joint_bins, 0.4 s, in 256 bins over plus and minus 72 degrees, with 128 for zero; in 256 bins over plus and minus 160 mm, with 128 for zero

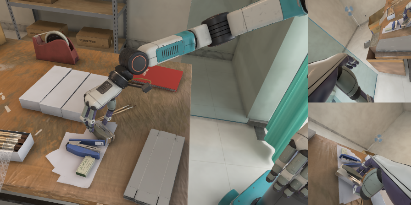R joints 21 51 -16 72 68 -34 -18, 589 -473 28, 23 3 -97, 97 10 23, 32, tips 14 25 122, 24 73 123, 7 71 123, -8 29 65, -17 31 57. L joints 18 -5 -46 130 -22 -115 32, 379 -41 169, 0 0 -100, -100 0 0, 93, tips 15 10 122, 21 -103 119, 4 -105 123, -13 -106 119, -28 -101 98. Torso joints 373. Camera 770 -10 525, -50 -59 -64, -80 60 8

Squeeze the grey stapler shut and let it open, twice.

140 126 122 122 121 113 134 129 129 118 128 128 138 128 127 138 128 128 127 133 128 127 132 128 128 128 128 128 128 128 255 128 128 128 128 128 128 128 128 128 128 128 128 128 128 128 128
